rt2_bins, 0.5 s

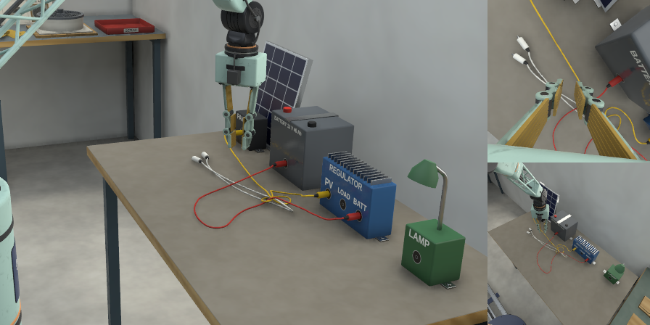R 798 356 905, 0 0 -100, 70 -71 0, 28. Camera -2 -1384 1552, 40 85 -35, 91 -41 3

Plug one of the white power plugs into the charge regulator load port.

0 110 161 123 128 127 203 215
